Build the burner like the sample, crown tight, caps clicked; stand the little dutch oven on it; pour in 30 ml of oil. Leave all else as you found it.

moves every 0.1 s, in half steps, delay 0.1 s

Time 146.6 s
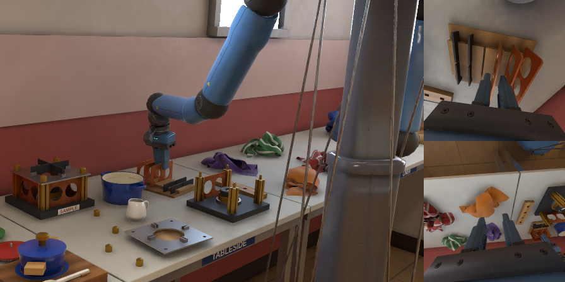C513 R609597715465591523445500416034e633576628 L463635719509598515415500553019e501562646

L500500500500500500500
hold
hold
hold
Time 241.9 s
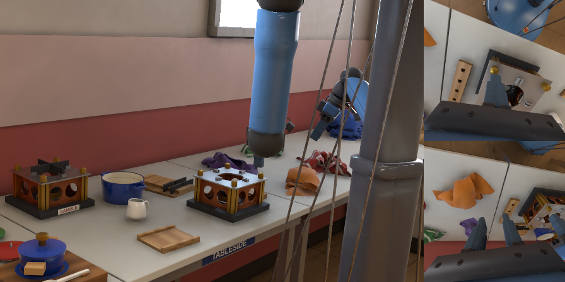C513 R591597712461591515464500407034e633576632 L536615679500600500436500423005e536575601

L414506545500556500504
L412508546500556500500
L412510547501556502505
L412510547501554502500
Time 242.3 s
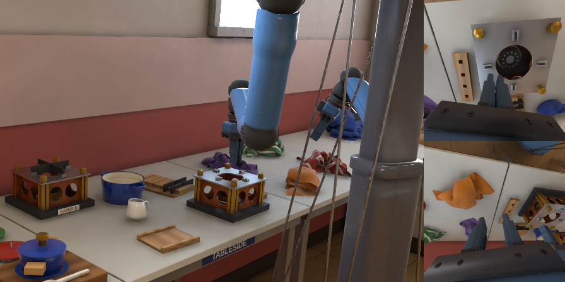C513 R591597712461591515464500407034e633576632 L519617688501600500412501452009e531573612

L414510545501554502503
L414514545501556502500
L416520544500558500500
L423536542502560499500
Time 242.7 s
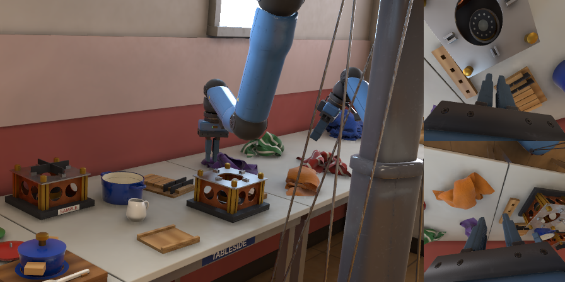C513 R591597712461591515464500407034e633576632 L497621699501600499400501498012e523567624

L432554537503562501505
L445568531501560502500
L459572524501556502500
L475562514503542501500
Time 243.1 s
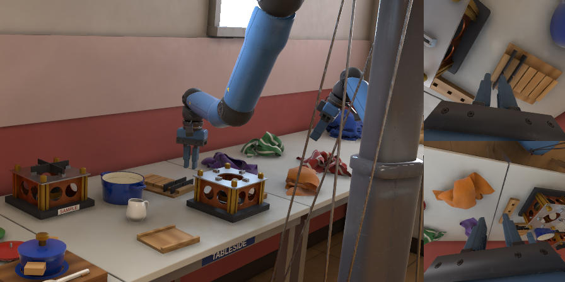C513 R591597712461591515464500407034e633576632 L484635706501600499409501542017e515560635

L485544507503528501500
L495524504501516502500
hold
hold
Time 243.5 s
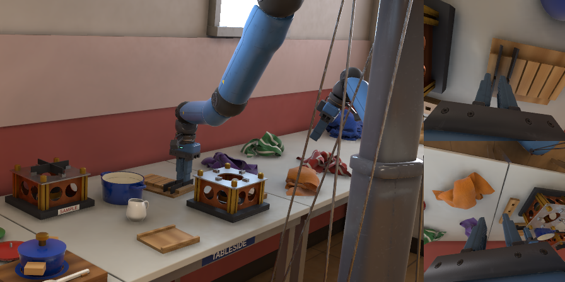C513 R591597712461591515465500407034e633576632 L482641707500600500416500554017e513558638

L500498500
R500500500 L500502500
L497510499502498499500
L496520499
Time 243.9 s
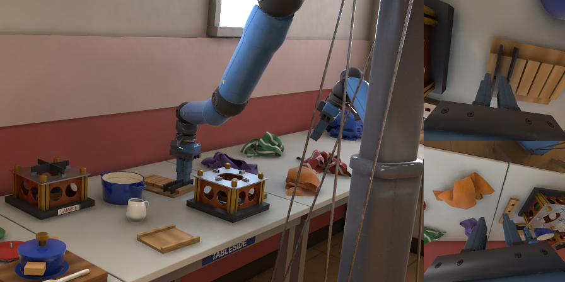C513 R591597712461591515464500407034e633576632 L482642707500600500416500554017e513558638

L497524499
L500518500
L499510498
hold
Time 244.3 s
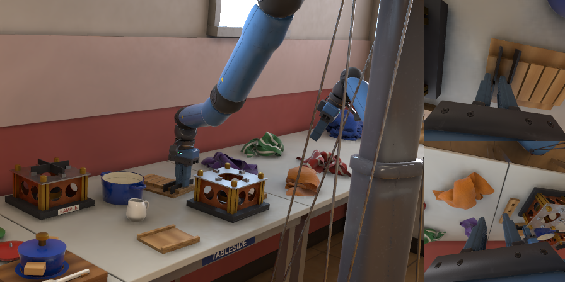C513 R591597712461591515465500407034e633576632 L482646707500600500416500554017e512556640

L500500500
L500500500500500500483
hold
hold
hold
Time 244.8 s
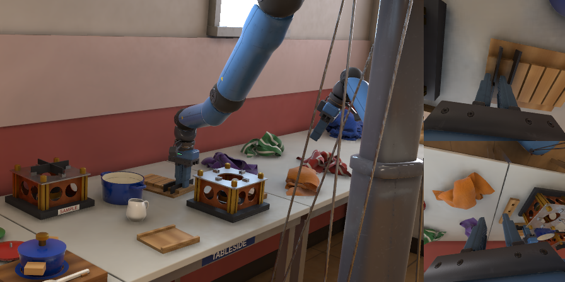C513 R591597712461591515465500407034e633576632 L481646707500600501416500553008e512556640

hold
hold
hold
hold
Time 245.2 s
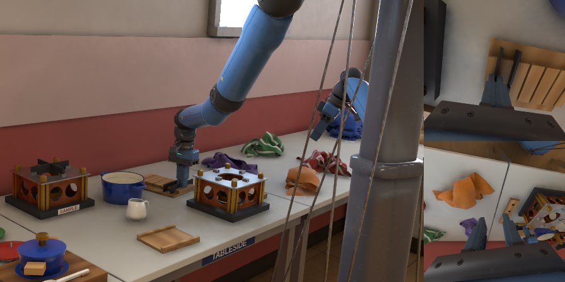C513 R591597712461591515465500407034e633576632 L481646707500600501416500554004e512556640

L502480499
L504458499
L508438493500502500500
L514420485500504500500
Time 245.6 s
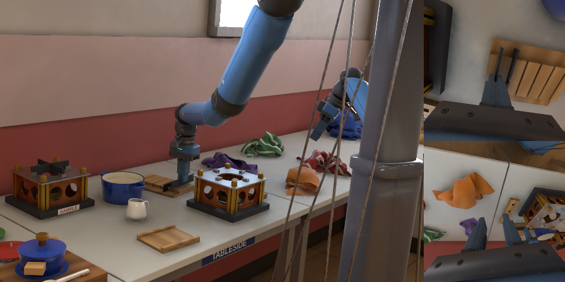C513 R590597712461591515465500407034e633576632 L482638707500600501416500554003e514560635

L521412481498506501500
L528412476498506501500
L541422464499506498500
L553440451499506498500
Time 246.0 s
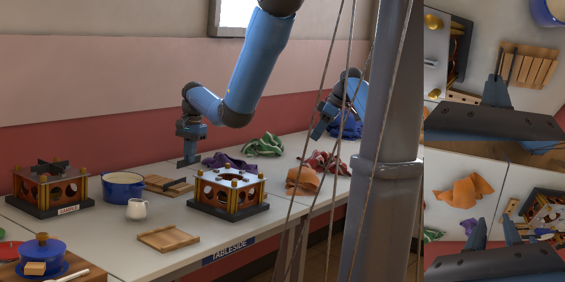C513 R591597712461591515465500407034e633576632 L490618699500600501419500558003e519566626

L565462441498506501500
L572480437498506501500
L575494433499506498500
L575500433499506498500
